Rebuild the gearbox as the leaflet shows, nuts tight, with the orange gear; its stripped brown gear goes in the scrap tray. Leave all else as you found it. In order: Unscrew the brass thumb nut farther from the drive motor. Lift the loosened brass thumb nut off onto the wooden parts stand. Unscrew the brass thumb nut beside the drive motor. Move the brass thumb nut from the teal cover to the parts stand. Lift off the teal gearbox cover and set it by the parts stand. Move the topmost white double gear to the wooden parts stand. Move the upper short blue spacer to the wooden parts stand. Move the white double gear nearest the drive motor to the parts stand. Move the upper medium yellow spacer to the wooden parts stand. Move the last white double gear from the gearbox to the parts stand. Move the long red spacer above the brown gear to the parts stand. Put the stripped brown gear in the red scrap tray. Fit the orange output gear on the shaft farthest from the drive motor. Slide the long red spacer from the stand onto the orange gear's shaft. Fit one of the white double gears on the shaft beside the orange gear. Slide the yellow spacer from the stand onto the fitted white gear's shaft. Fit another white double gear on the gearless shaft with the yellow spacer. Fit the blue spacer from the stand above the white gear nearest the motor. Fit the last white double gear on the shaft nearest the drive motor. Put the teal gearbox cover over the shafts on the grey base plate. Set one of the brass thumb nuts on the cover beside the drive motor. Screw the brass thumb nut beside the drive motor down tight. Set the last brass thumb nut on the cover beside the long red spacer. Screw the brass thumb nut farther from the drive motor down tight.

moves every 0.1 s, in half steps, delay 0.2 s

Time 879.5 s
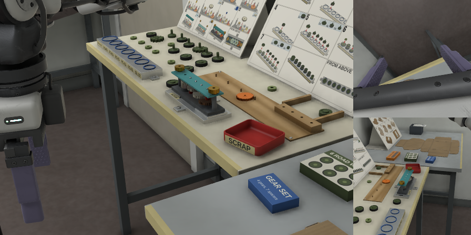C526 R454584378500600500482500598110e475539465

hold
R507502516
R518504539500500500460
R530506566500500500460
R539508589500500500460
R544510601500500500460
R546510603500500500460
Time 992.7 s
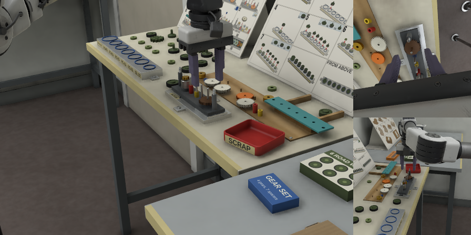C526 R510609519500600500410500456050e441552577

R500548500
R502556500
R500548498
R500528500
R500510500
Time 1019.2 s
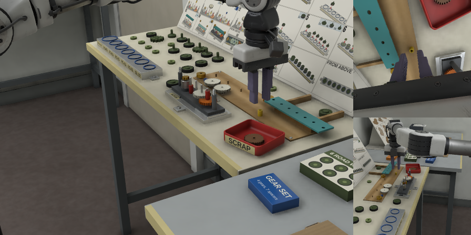C526 R539619511500600500410500455022e463557560

hold
R500512500
R498526500
R498534500
R500530500
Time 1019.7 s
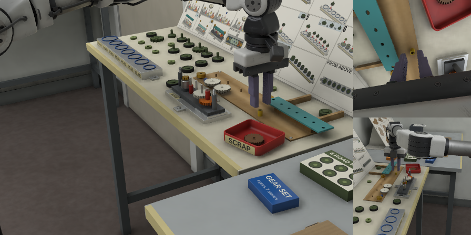C526 R539621511500600500410500455022e463558560

R500516500
R500504500
R500500500
R500500500500500500485
hold
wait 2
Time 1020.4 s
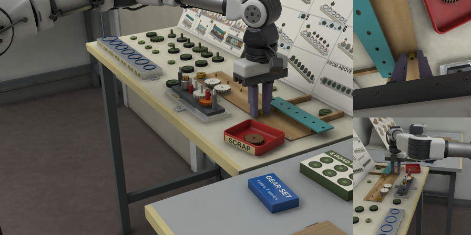C526 R539626511500600500410500455022e463560560

hold
hold
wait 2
R500480500
R500456500
R495430503
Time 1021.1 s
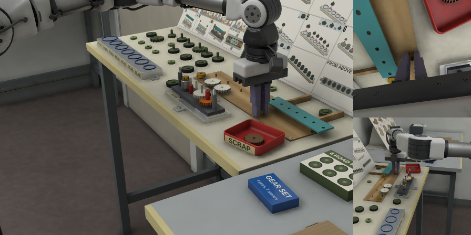C526 R539626511500600500410500455010e463560560

R486418507
R465422517
R442440528
R426468534
R417488538
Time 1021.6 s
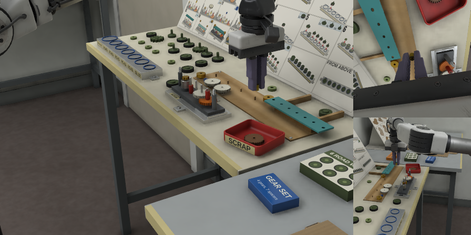C526 R534607513501600500410501455010e457550565

R413500539e426502553
R415502540
R429508533
R449510523
R473508510
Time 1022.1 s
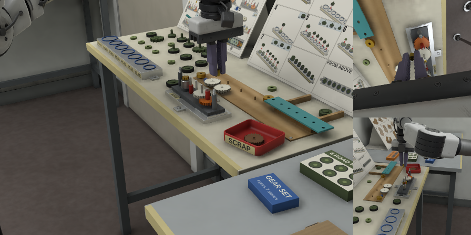C526 R514605523501600500410501456010e441549576

hold
hold
hold
R500516502
R500528500
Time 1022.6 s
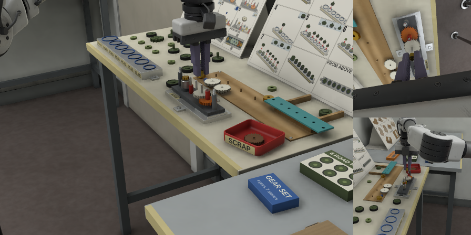C526 R507606526500600500410500455010e435549580

R500528500
R500522500
R500524500
R500526500
R500524500
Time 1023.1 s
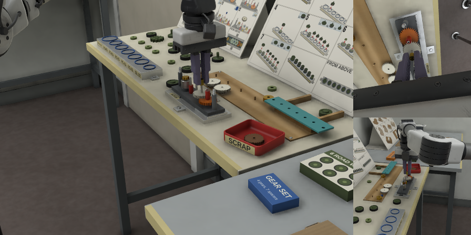C526 R507612526500600500410500455010e435552580

R500516500
R500508500
hold
hold
hold
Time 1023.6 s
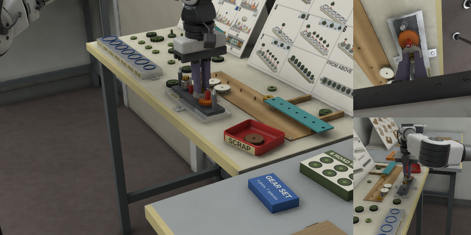C526 R507616526500600500410500455010e435554580

R500502500500500500512
hold
hold
hold
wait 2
R500488500
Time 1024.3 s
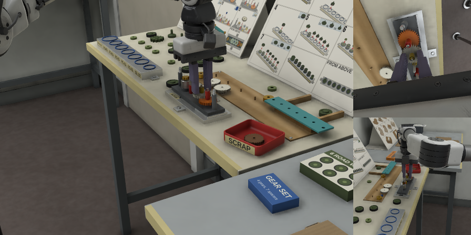C526 R507617526500600500410500455022e435554580

R500470500
R509456514500500500528
R522456538
R535468560
R545488572
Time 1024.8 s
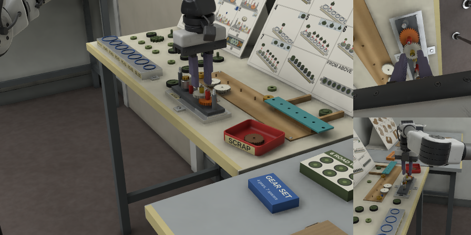C526 R508610528500600500410500456022e434551580

R547512573
R540538565
R530554548
R516558526
R506542510
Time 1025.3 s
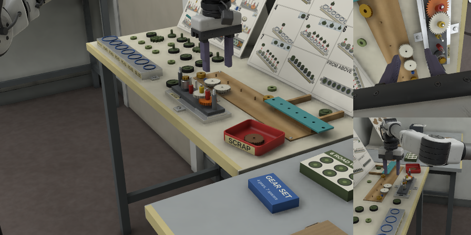C526 R518610544500600499410499455050e436553580

R500520502
hold
hold
hold
R502512500
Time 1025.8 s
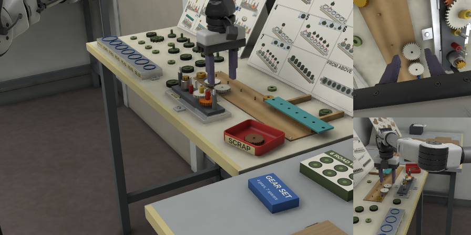C526 R520619547500600500410500456050e436558580

R502526500
R500532498
R500526500
R500514500
hold
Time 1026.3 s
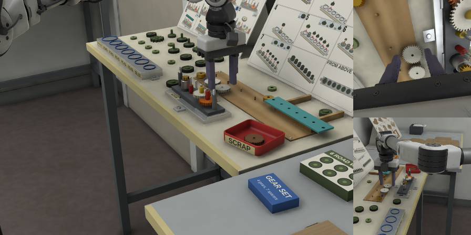C526 R521624547500600500410500455050e437560580

hold
R500500500500500500483
hold
hold
hold
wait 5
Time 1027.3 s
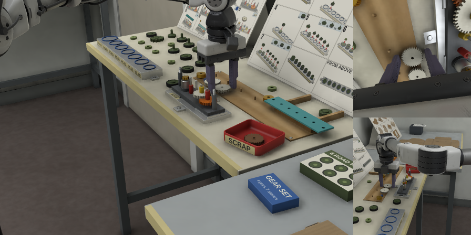C526 R521625547500600500410500456043e437561580

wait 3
R500480500
R498456500
R497430497
R491416494
R479416483
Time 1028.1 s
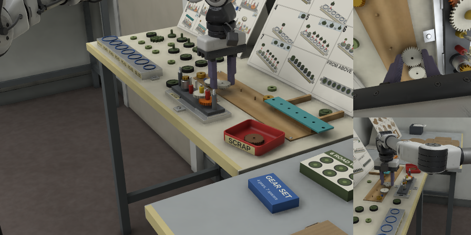C526 R520619547500600500410500455039e436556580

R462426471
R444454458e469478509
R433482452e466492513
R440502457
R456508467
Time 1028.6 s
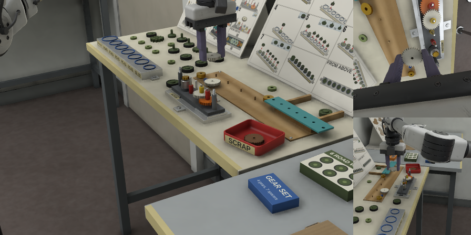C526 R513602541501600500410501456039e431548581

R477508482
hold
R500502500
hold
R500502498
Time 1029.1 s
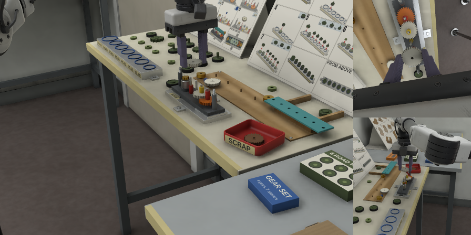C526 R503603534500600500410500455039e427548583

R504510493
R507520489
R509528490
R506532493
R503528497
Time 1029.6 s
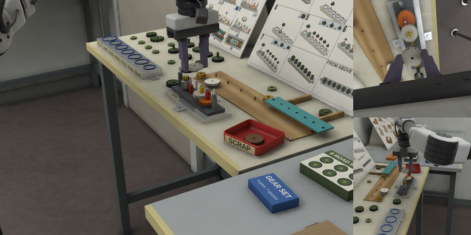C526 R504606533500600500410500455039e428549583

R500522498
R498524500
R496528499
R498526500
R500520500
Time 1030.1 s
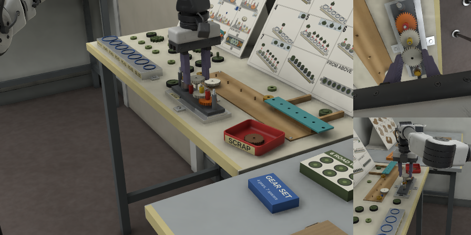C526 R504613532500600500410500455039e430553583

R500514498
R500510498
R500506498
hold
R500502500
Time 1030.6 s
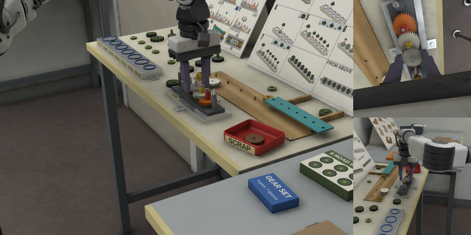C526 R504618532500600500410500456039e430555583

hold
R500502500500498500511
hold
R500502500500500500500
hold
R500496500
R500478500
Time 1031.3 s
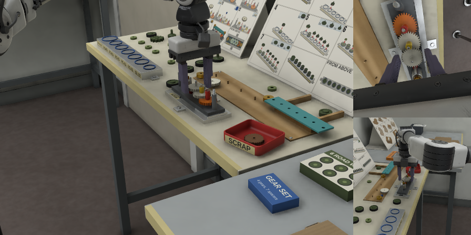C526 R504618532500600500411500455050e430555583

R501460506500500500472
R506450528
R510452554
R515470577
R516490590
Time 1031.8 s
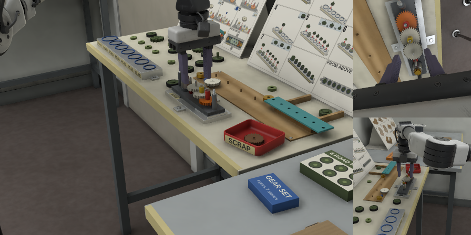C526 R505611534500600500411500455042e429552583

R519502597
R519508595
R515530584
R513552567
R509562541
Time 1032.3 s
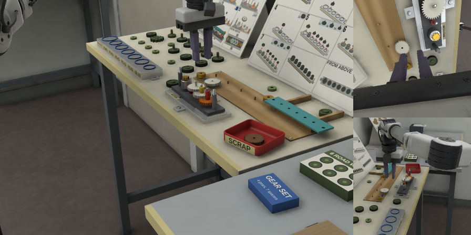C526 R509607557500600500411500455022e423552585

R504556519
R501534504
R500512500
hold
hold
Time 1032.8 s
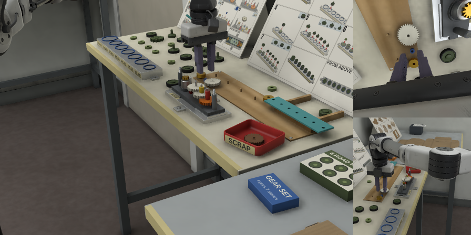C526 R511620567500600500411500455022e423559586

R500512500
R500526500
R500530500
R500524500
R500514500
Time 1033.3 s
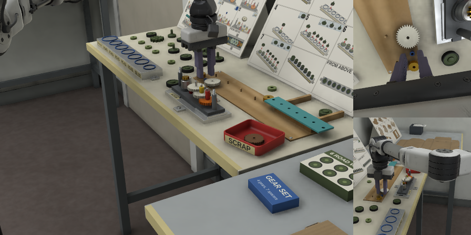C526 R511624567500600500411500455022e423560586

hold
hold
R500500500500500500485
hold
hold
hold
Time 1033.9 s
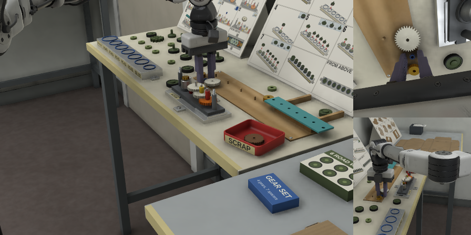C526 R511626567500600500411500455022e423562586

hold
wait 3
R500478500
R498454500
R497430495
R497418485
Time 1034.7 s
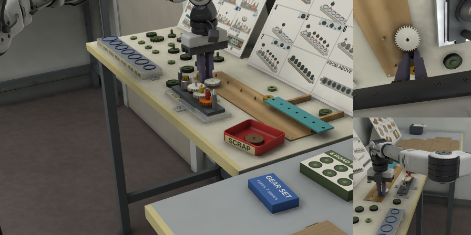C526 R511625567500600500411500455010e423561586

R493424459e499466496
R488440436e508474494
R484468418
R483488408500500500500
R481500403
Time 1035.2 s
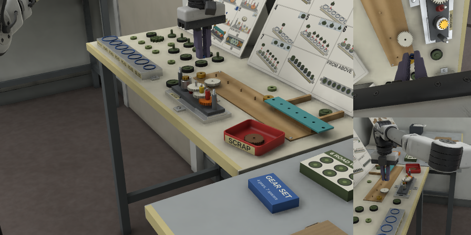C526 R509607559500600500411500455010e423552585

R483502408
R487506425
R490510444
R495508470
R498504489
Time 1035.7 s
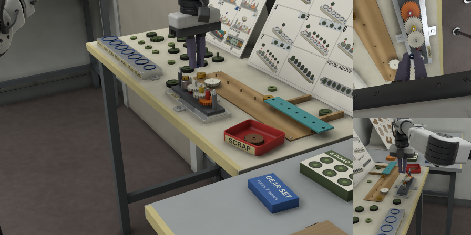C526 R505606536501600501411501455010e428549583

hold
hold
R500514500
R500526500
R500528500
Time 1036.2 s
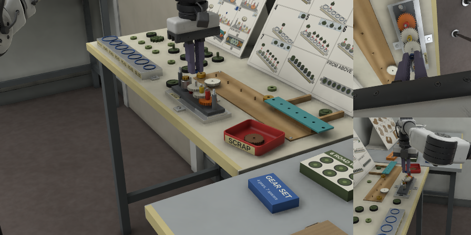C526 R504607532500600500411500455010e429549582

R500522500
R500518500
R500518500
R500514500
R500510500
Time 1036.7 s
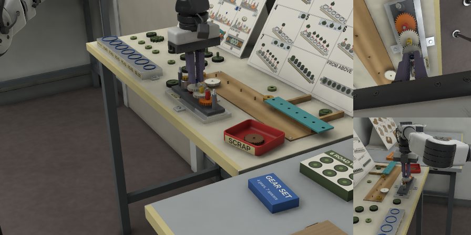C526 R504614532500600500411500455010e429553583

R500506500
hold
hold
R500502500500500500512
hold
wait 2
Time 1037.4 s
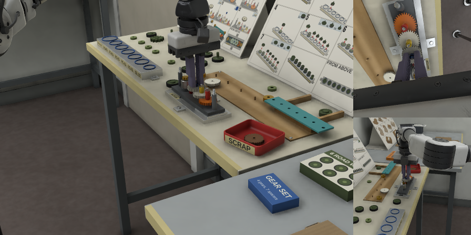C526 R504615532500600500411500455010e429553583

hold
hold
R500488502
R501468502
R508458520500500500528
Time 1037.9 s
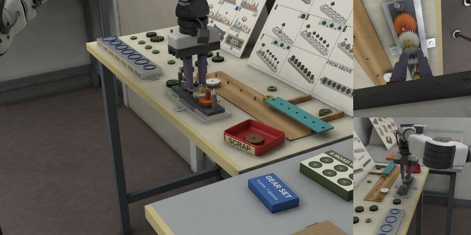C526 R504615532500600500411500455022e429554583

R521462552
R529478577
R535492586
R534512584
R531536577
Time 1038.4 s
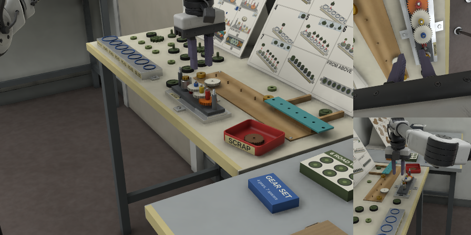C526 R509607544500600500411500455036e428550583

R523554559
R513558532
R506544512
R501522502
hold
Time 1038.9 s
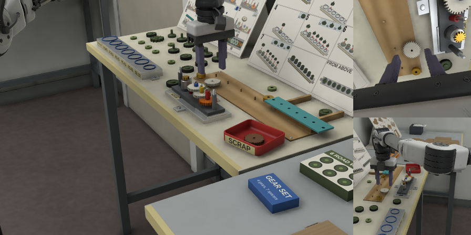C526 R515618559500600500411500455050e428556584

hold
R499512498
R500524498
R500530498
R500526500
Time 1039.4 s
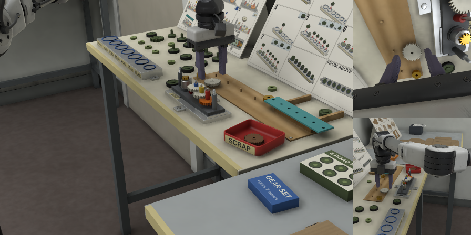C526 R515621559500600500411500455050e428558584

R498516500
hold
R500500500
R500500500500500500483
hold
R500500500
hold
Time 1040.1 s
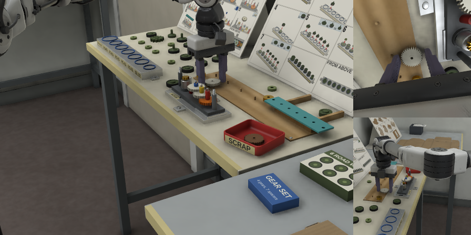C526 R515625558500600500411500455050e428561584

hold
hold
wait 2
R500478500
R500454500
R497428497
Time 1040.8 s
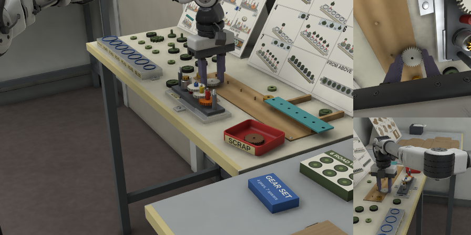C526 R515625558500600500411500455039e428561584

R492414490
R479414475
R466428459e484468500
R452458444
R444484433500500502500
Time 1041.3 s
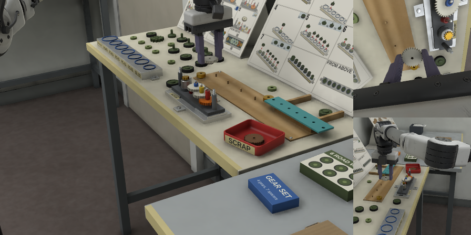C526 R513607556501600500411501455039e427551583

R450504441
R463510454
R481508475
R494504492
hold
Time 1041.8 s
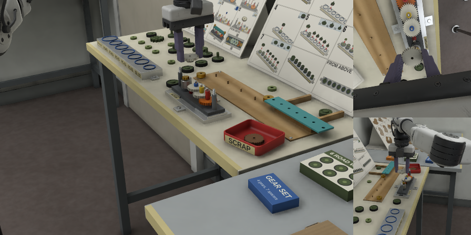C526 R501603541500600501411500455039e421548585

hold
R504510493
R507520487
R507528487
R506530491
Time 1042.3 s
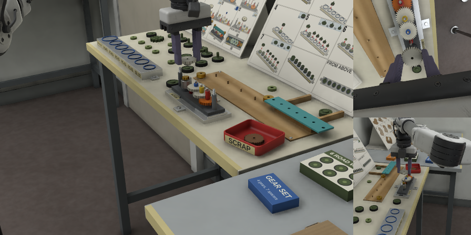C526 R500604540500600500411500455039e422548585

R503528497
R500522498
R500520500504500501500
R500520502506500501500
R500516500
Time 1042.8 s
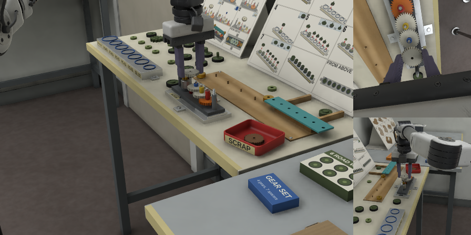C526 R501611538500600500411500455039e424552585

R500510500501500502500
R500506500
R500502498
R500504498
R500506498499500498500
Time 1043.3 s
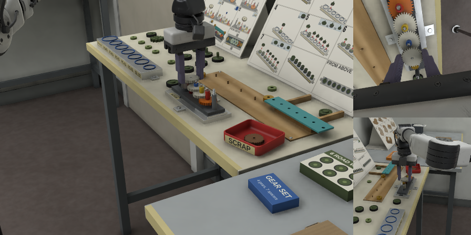C526 R501614538498600503411500455039e426552584

R500508500497500497500
R500506502495500497500
hold
hold
hold
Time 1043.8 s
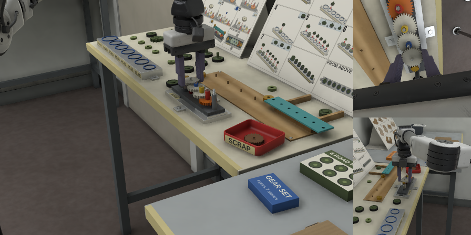C526 R501616538500600501411500455039e424554585

R500502500500500500511
hold
hold
hold
R500488500
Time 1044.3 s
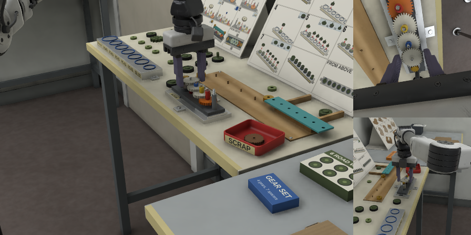C526 R501616538500600500411500455050e424554585

R500464500
R519454490
R550460471
R577476452
R588490447
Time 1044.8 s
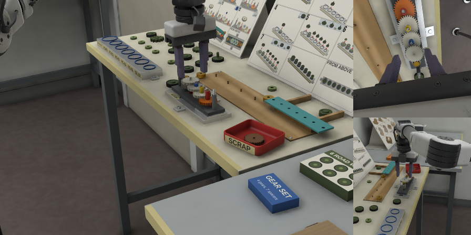C526 R504609536500600500411500455050e425551584

R588498447
R588500447
R591502445
R591502445
R589502445
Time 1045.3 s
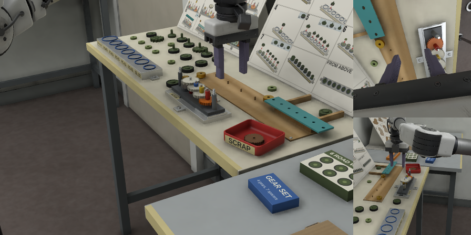C526 R527607522500600500411500455050e448550572

R589500445
R588510447
R584526450
R566544462
R540556479
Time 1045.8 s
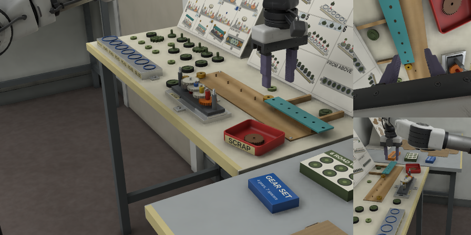C526 R550608507500600500411500455050e469552552

R518548492
R505524497
hold
R500500500
hold
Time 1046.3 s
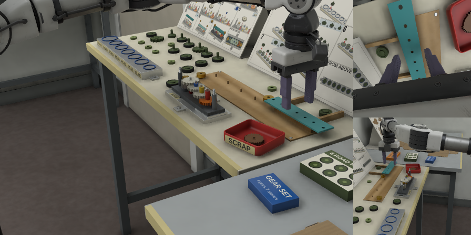C526 R558618503500600500411500455050e476558542

R500508502
R500520502
R500530502
R500530500
R500520498
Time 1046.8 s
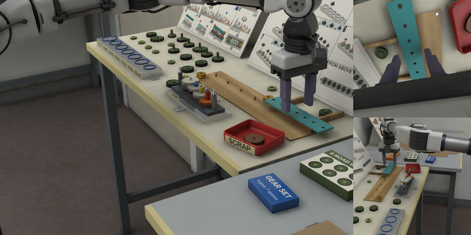C526 R558620503500600500411500455050e476559542

R500508498
R500502500
R500500502500500500481
hold
R500500500
